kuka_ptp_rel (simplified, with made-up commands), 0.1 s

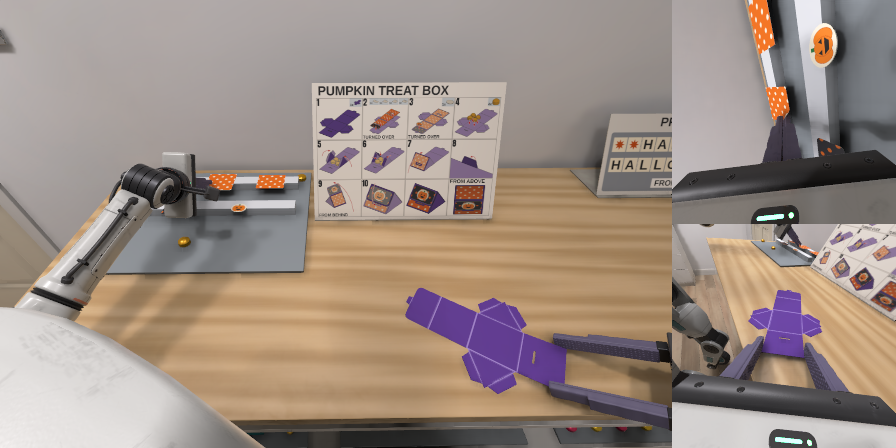R joints 28 30 -15 78 -89 90 -78, 491 -148 18, -1 85 -53, 100 1 0, 75. L joints -3 43 21 95 20 -54 112, 517 651 40, 68 46 -57, -51 -27 -82, 0. Torso joints 354. Base. Head 31 43. Camera 141 43 499, 63 38 -68, 52 -86 0

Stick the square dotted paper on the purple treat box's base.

R: GRIP(70.3)
L: PTP_REL {A1 0.71, A2 0.19, A3 -1.36, A4 0.29, A5 -2.40, A6 -1.36, A7 -0.02}
